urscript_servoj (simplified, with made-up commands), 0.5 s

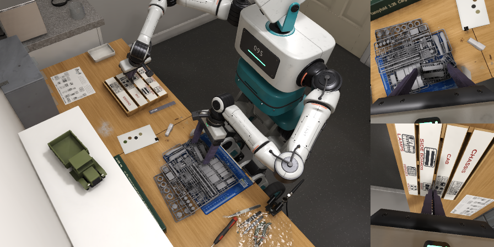R joints 98 53 -113 96 -109 91 -50, 489 -422 70, 3 -48 -88, 100 8 -1, 3. L joints 67 30 -79 119 -124 96 75, 422 83 48, 28 -1 -96, -14 -99 -3, 99. Torso joints 289. Base. Camera 856 643 1127, -33 -52 -79, -86 51 2
right: servoj([1.7058, 0.9165, -1.9660, 1.6720, -1.9026, 1.5952, -0.8704])
right: rq_move(249)
left: servoj([1.1709, 0.5305, -1.3804, 2.0748, -2.1626, 1.6768, 1.3091])
left: rq_move(58)
set_torso([0.289])
set_base([0.000, 0.000, 0.0000])

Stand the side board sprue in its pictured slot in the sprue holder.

right: servoj([1.6905, 0.9602, -1.9364, 1.6428, -1.8474, 1.5347, -0.9409])
right: rq_move(254)
left: servoj([1.1612, 0.5308, -1.3924, 2.0658, -2.1736, 1.6670, 1.2998])
left: rq_move(88)
